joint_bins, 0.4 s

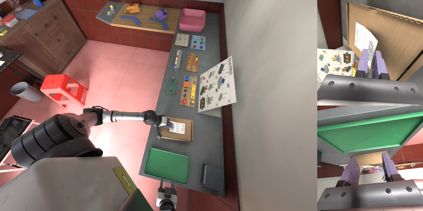R joints -36 35 -46 134 -18 -50 21, 136 -97 896, 48 39 -79, -63 77 0, 50. L joints -1 38 -38 111 39 -36 76, 389 134 887, 48 -60 -64, -41 50 -77, 12. Torso joints 502. Base. Camera 201 45 1630, 29 31 -90, 74 -67 0

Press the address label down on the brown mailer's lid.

128 128 128 128 128 128 128 136 121 137 132 137 130 129 130 33 128 128 128 128
